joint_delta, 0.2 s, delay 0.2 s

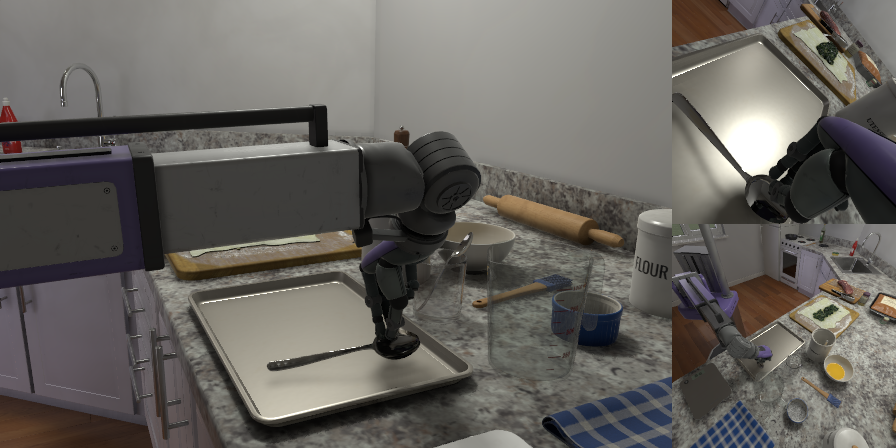R joints -42 92 162 32 -91 -93, 460 491 45, 10 -3 -99, -70 71 -9, 0, tips 15 38 121, 24 50 120, 6 48 122, -8 30 72, -16 30 62. Torso joints 648. Camera 652 -182 366, -35 90 -26, 93 36 0

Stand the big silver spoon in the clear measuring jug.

R510560487508538461500t502514494i498494498m499494496r500499495l501500498
